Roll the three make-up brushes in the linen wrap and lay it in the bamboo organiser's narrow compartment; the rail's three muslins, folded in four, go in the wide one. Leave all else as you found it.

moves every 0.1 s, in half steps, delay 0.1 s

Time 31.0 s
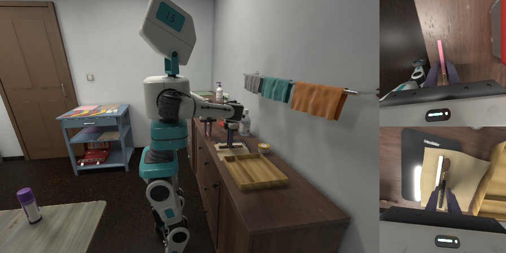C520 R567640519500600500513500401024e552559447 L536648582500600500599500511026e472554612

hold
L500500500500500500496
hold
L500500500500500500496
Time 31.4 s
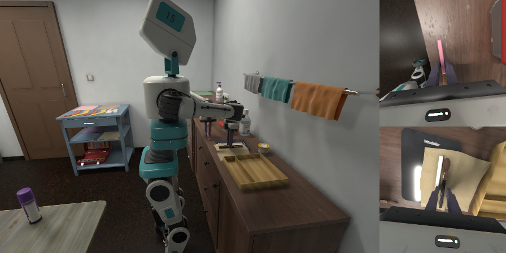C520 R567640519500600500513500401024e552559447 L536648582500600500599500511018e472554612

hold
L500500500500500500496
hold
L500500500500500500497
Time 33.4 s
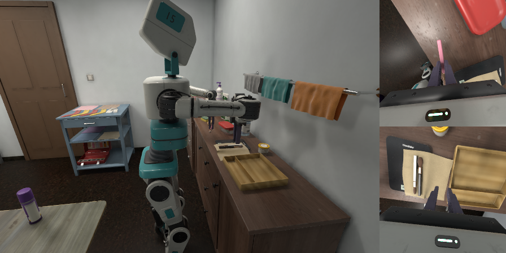C520 R572620489501600501513501401028e560548414 L544627572500600500596500473011e480552611

R510500429498500502500 L529488457500526500500
R508500428498500502503 L529488455500526500500
R508500428 L529490455500528500500
R510502429 L529492457500528500500
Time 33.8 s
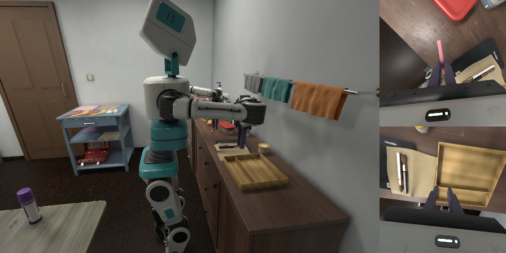C520 R574620473500600501513500401031e558548399 L550625562500600500588500453011e491555608

R510502429 L527494459500528498500
R510500431 L525498460498528498500
R508500447 L524500462500526500500
R504500466 L525500460500526500500
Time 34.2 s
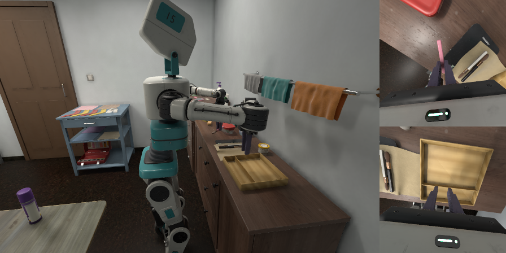C520 R576620459500600501513500401031e555547387 L556624553500600500576500435011e500557604

R502500484 L525502458500528500500
L525504458500528500500
L525504456500528500500
L525504456500528498500
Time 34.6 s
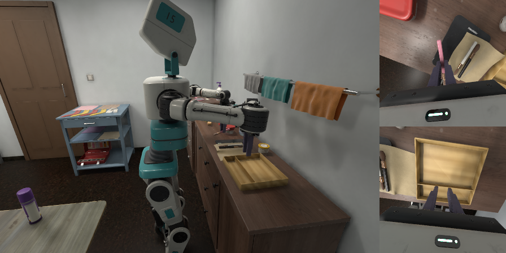C520 R576620457500600500513500401031e554547385 L561625543500600500560500420011e510559598

L525504456500528498500
L525504456498528500500
L523506458498526500500
L522508462500526498500
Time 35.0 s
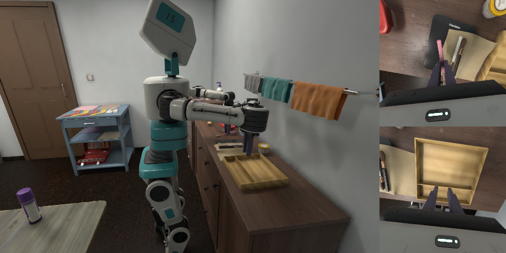C520 R576620457500600500513500401031e554547385 L567626534500600499542499409011e518560591

L520508464500528498500
L518508468500528500500
L515510474500528500500
L513514477500526498500
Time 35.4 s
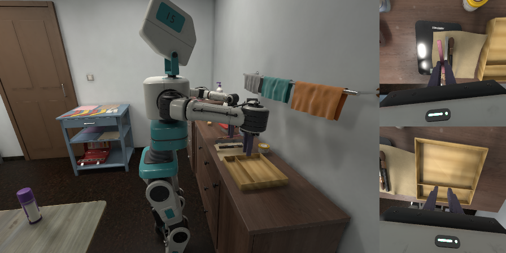C520 R576620457500600500513500401031e554547385 L571628527500600500521500402011e523561585

L510532479500518498500
L508550481
L506546487498502500500
L503532494
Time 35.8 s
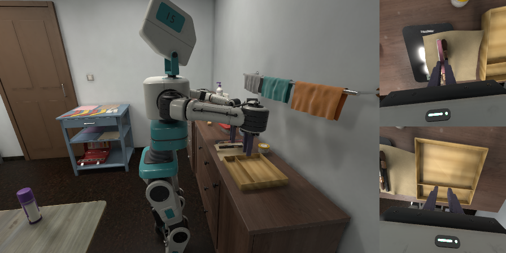C520 R576620457500600500513500401031e554547385 L573637523500600500513500401011e525565581

L500516498
L500506498
hold
hold
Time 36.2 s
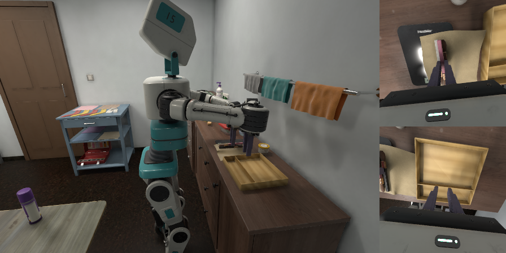C520 R576620457500600500513500401031e554547385 L573639522501600499513499401011e525566581

L500502500
L500504500500500500515
hold
hold
hold
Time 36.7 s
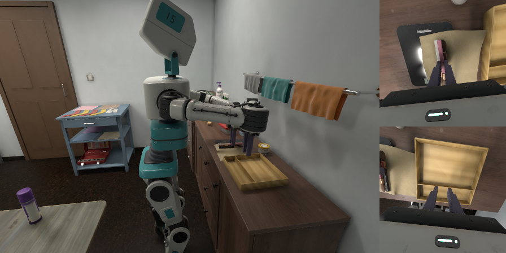C520 R576620457500600500513500401031e554547385 L573639522501600499513499401016e525566580

hold
hold
hold
hold
